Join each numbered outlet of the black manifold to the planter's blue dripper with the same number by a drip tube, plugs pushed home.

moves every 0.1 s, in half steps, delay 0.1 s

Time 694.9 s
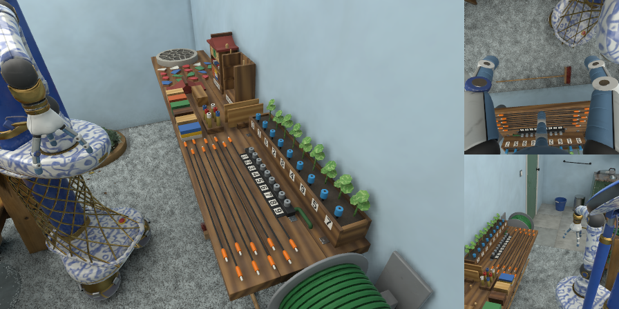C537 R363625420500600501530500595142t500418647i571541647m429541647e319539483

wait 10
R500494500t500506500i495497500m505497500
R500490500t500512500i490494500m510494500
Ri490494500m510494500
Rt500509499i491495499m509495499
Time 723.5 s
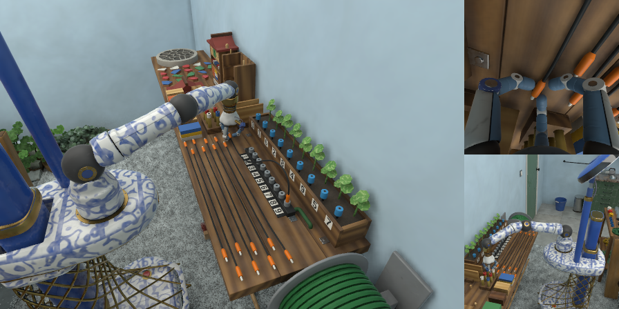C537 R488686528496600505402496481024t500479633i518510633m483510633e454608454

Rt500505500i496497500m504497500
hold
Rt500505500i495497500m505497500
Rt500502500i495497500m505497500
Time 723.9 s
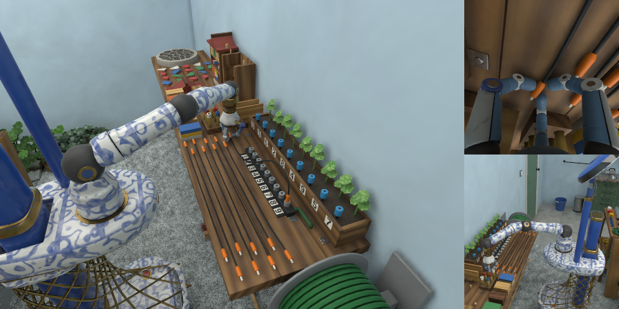C537 R488687528496600505402496481018t500483633i515509633m485509633e454608454

R500502500t500499500i495498500m500500499
Rt500500499i499500499m501499499
Rt500503498i498498497m503498497
R500502500t500506497i496497496m507496496
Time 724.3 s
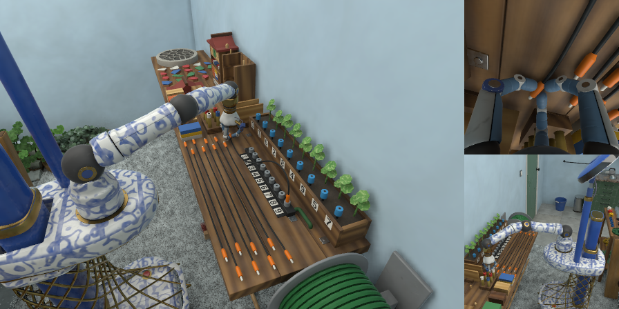C537 R488687528496600505402497481014t500483633i511507633m487508633e454608454

Rt500506497i494496496m508495495
R498502499i494495496m506495496
Ri495495496m504494496
R500502500m502494497
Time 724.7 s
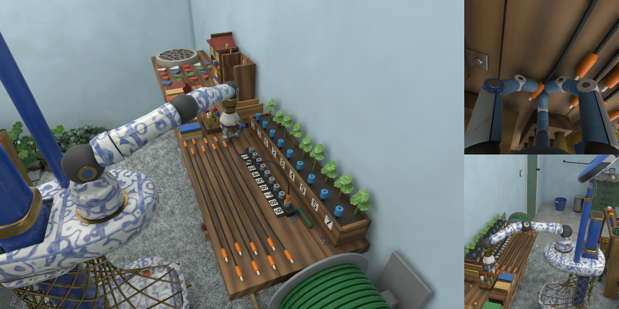C537 R488687528496600505402497481010t500485632i510507632m491508632e455608454

hold
hold
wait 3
R500488500t500508496i493492494m504491495
R500472500t500515490i484487484m514486485
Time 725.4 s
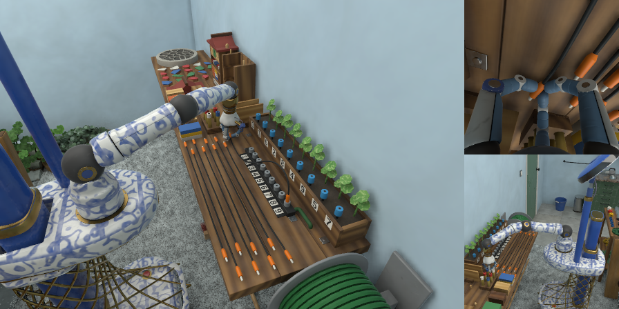C537 R488687528496600505402497481010t500485632i510507632m491508632e455609454

R503448499502494496500t500522482i476483472m522482473
R503428499502486492500t500524480i475482469m523481471
R503404499503478488500t500523482i477482470m519481473
R504388495502470486500t500523483i475483469m522482471
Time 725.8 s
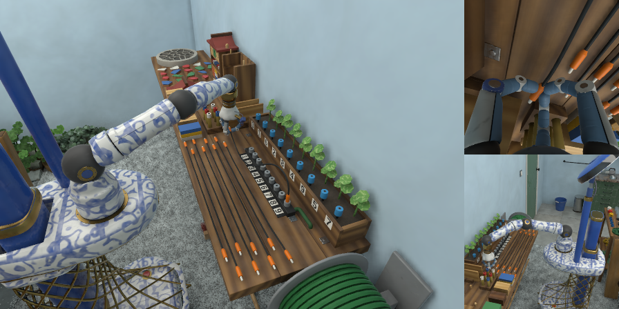C537 R488678528498600505403500477006t500486630i508507631m495508630e454602453

R512378484500466487500
R520378472497466488500
R530386450494464488500t500523482i474482468m522481470
R539396432492464489500
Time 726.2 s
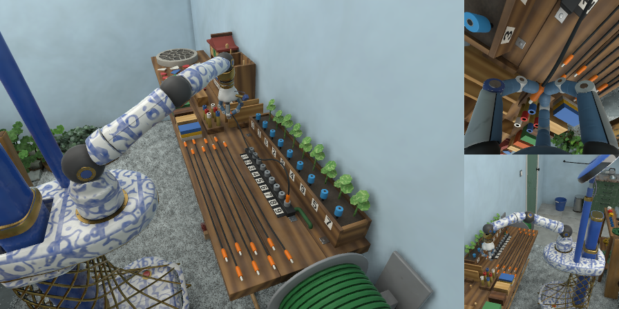C537 R491653525507600506411509455006t500487630i508507631m496508631e452589448

R549410417489464490500
R553420412485464490500
R555426409477464491500
R553426408472466493500
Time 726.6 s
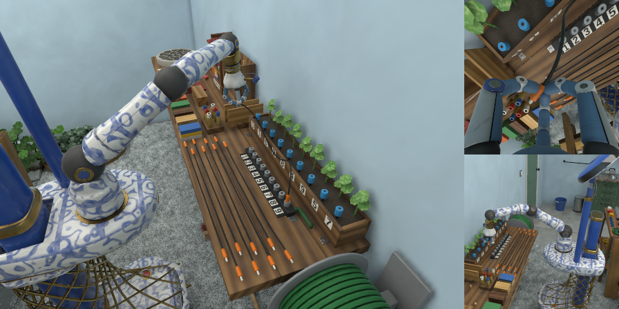C537 R501633509513599502427511432006t500487630i508508631m496508631e452579438

R553428408469468492500
R553428408466468493500
R553430408460470490500
R551432411459472489500
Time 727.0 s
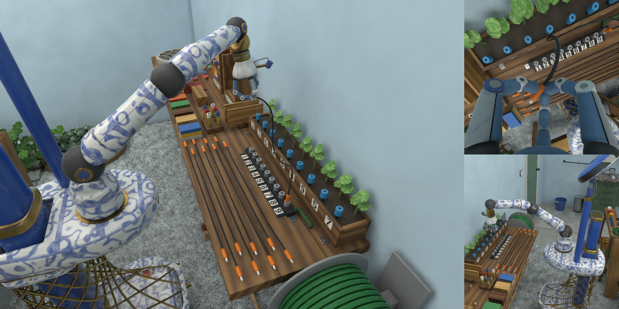C537 R513617489520597486447499415006t500487630i508508631m496508631e451577437

R551430411455474487500
R552428410451478486500
R553428412451480481500
R554428411450480478500
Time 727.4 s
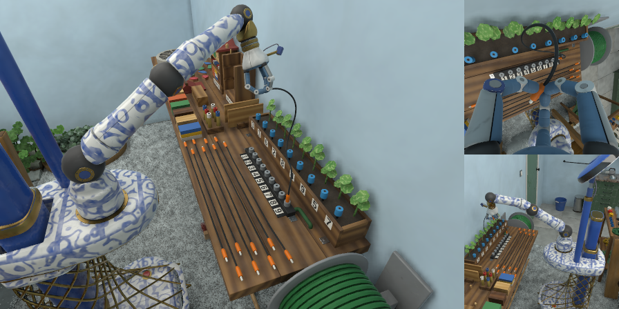C537 R524602469532587462462475411006t500487630i508508631m496508631e449577441

R553426408451482477500
R555426409452486475500
R554426411458486473500
R555432409461486470500
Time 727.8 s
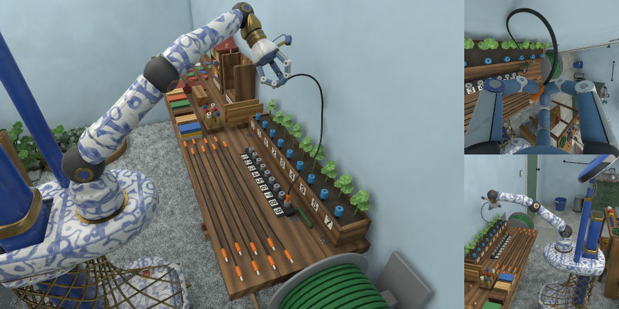C537 R536586450550564442468451419006t500487630i508508631m496508631e448571434

R558460406467488471500
R560500411474490472500
R551558436481490475500
R534602461484490477500
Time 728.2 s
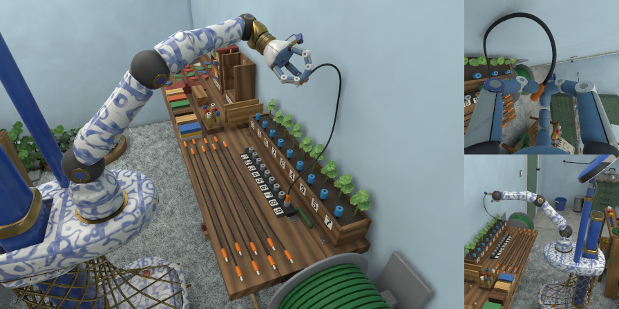C537 R548577430565537434463439430006t500487630i508508631m496508631e445563421

R523622480488486474500
R519620489492482470500
R515610492502474463500
R513604491512464461500
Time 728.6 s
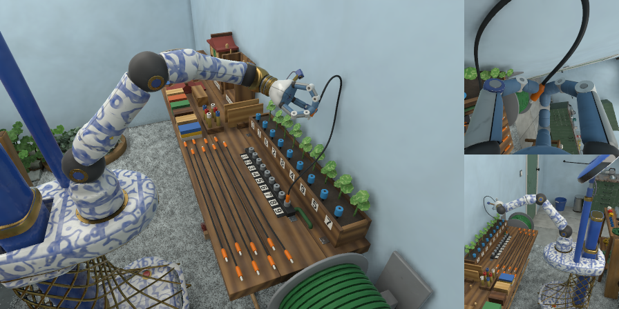C537 R554599424577516438458441432006t500487630i508508631m496509631e446562416

R511592490520458467500
R511582492527454475500e517512451
R512572494530452483500e518512440
R512566494531450491500
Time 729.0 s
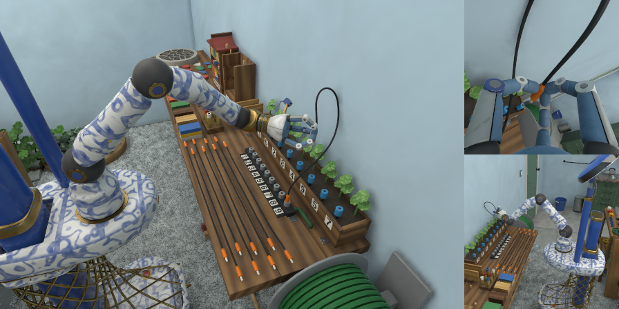C537 R557619423593502464468460414006t500487630i508508631m496508631e449565409

R512560494530448497500
R512558494529448500500
R511554496528448502500
R510552498526448506500
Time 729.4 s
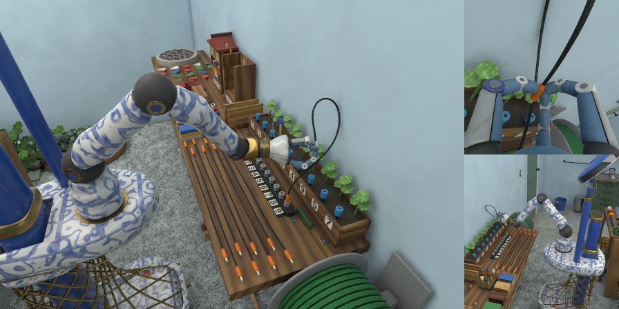C537 R560633424600503500501481402006t500487630i508508631m496508631e453569395

R508550497520458505500
R509548495512470503500
R509542500506484501500
R506530501
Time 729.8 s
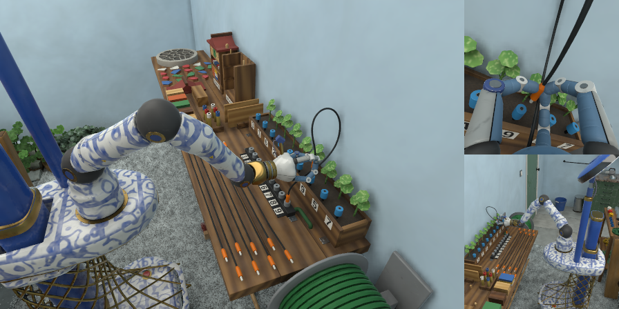C537 R561644424595504530530497405006t500487630i508508631m497509631e457578381

R502514501500498500500
hold
R501498498
hold
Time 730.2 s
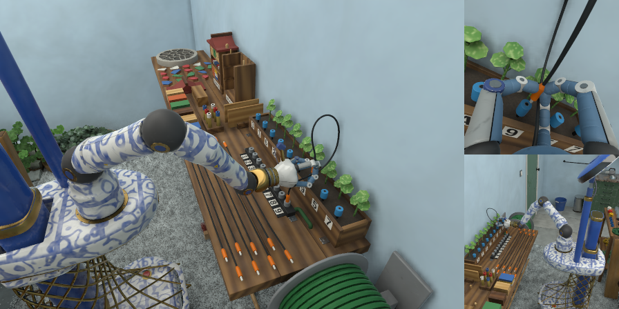C537 R562648425594504533533498406006t500487630i508508631m497509631e458582380

hold
hold
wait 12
R499502502502500501500
R499506502506500501500
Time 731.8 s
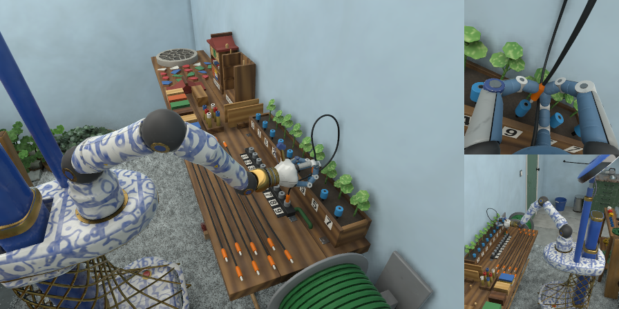C537 R562648425594504533533498406006t500487630i508508631m497509631e458582380

R497508501509500500500
R496510503512500499500
R499510502
R504510500
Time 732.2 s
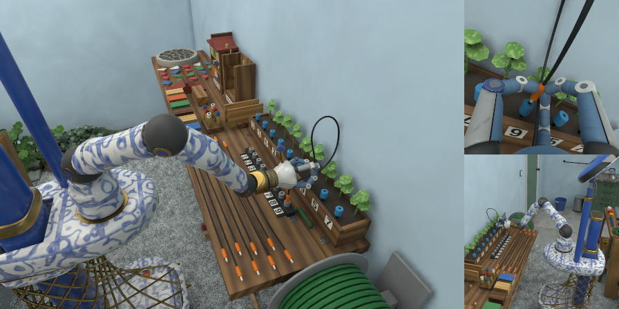C537 R561650425594502533533504406006t500487630i508508631m497509631e459584379

R503510499
R500510500
R500510500
R500510500
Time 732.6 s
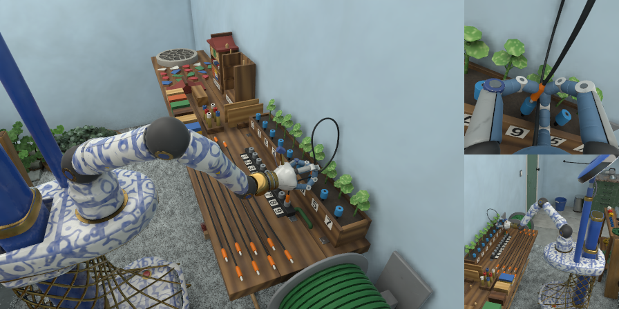C537 R562651425594502533533504406006t500487630i508508631m497508631e460586378

R500510500
hold
hold
hold
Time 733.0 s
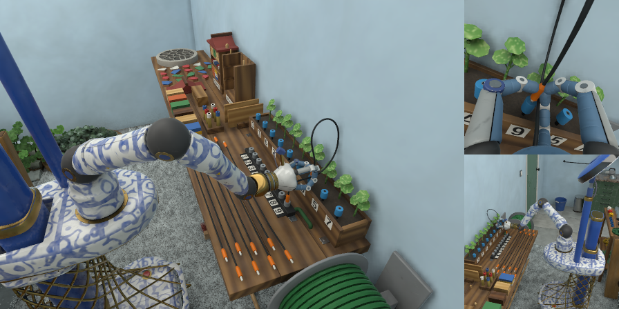C537 R562652425594502533533504406006t500487630i508508631m497508631e461587378

R500510500
R500516500
R502518501
R502522501t500524482m522481469
R500526500
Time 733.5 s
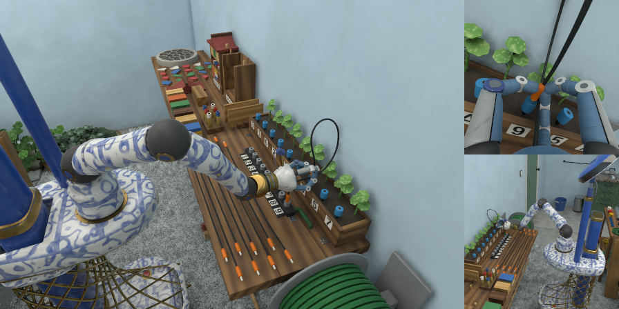C537 R562652425594501533533504406006t500487630i508507632m497508631e461588378

R500528500
R503526499
R503530499t500524481i472481467m522480468
hold
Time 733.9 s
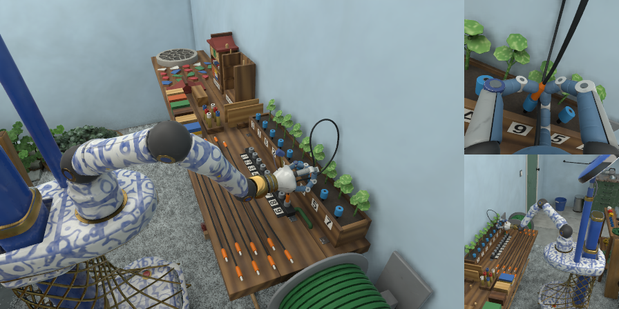C537 R561654425594501533533504406006t500487631i509507632m498508631e462589378

hold
hold
R503514499
R504500500
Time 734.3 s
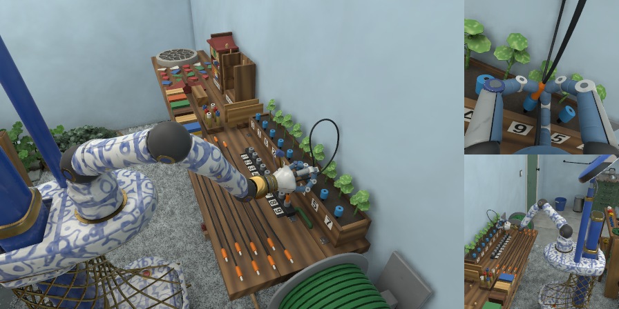C537 R561654425594501533533504406006t500486631i510507632m499508632e462589378

R504498500
hold
hold
R504498500
R504496500
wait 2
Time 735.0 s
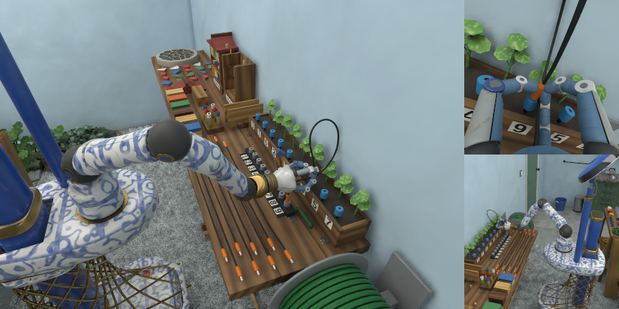C537 R561654425594502533533504406006t500487631i509507632m498508632e461588378

R504498500t500523483i474483470m520484471
Rt500511492i487491486m508492487
Rt500495500i505501498m490502498
Rt500489502i512505500m483506501
Rt500488503i514505501m481507502
Rt500490502i512505502m480504503
Rt500497500i505502501m484504503
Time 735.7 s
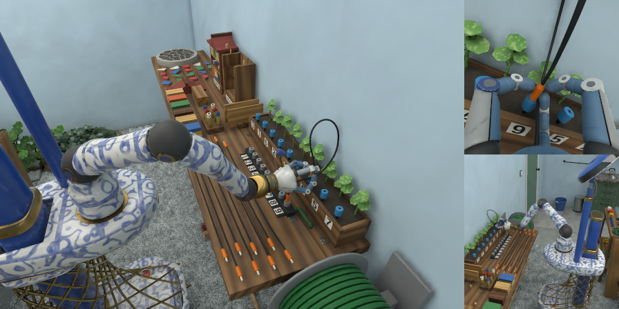C537 R562653425594502533533504406023t500478632i517510631m488512630e461588378

R500506500t500501500i500501501m485502503
R488506497m486501503
R477502491i499500500m487500503
R460492485m489498502
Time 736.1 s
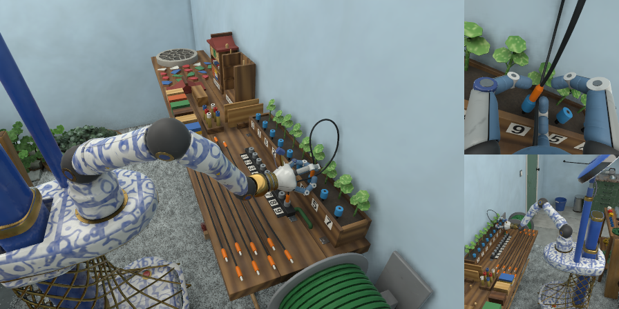C537 R561653425595502533532503405034t500475633i521513633m479515632e460587378

R447476481
R439448480m503498500
R437426479m509499499
R437410479497500501500
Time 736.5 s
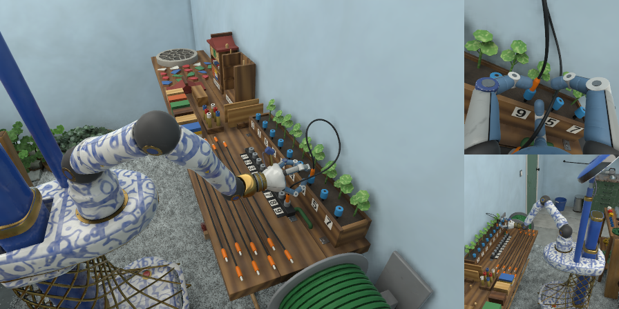C537 R551647421595502533533504406038t500476633i521512632m469513634e454579375

R439404480492502503500m508499499
R442422481476506508500m507499499
R448446484458512513500
R451466483450514516500m505500499
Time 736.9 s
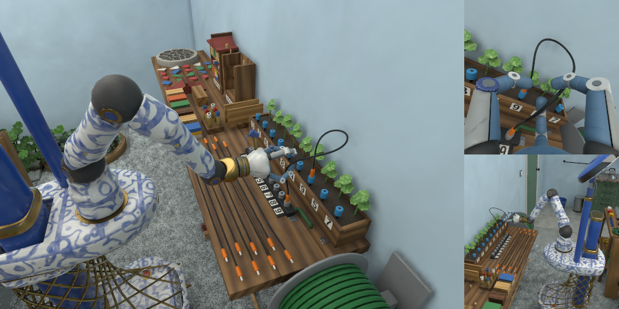C537 R538630417595508530531497405033t500476633i521512632m478512633e437558379

R450478480448512517500m503500499
R456486466446510516500
R466494455446508516500t500502500i498499501m503498500
R482502445445506518500t500503498i497498498m503497498
